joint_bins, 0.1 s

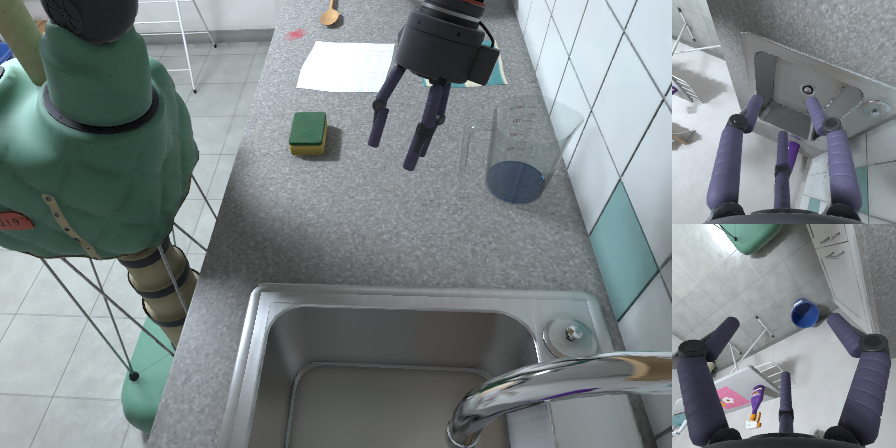R joints -30 34 2 95 -20 61 41, 494 40 280, 0 0 -100, 0 100 0, 102. L joints 79 5 9 100 24 63 -53, 203 594 235, 37 -30 -88, -56 68 -47, 58. Torso joints 351. Camera 634 577 618, -63 -11 -77, -8 99 -8

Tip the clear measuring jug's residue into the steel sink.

128 128 128 128 128 128 128 255 142 134 129 123 136 136 124 124 128
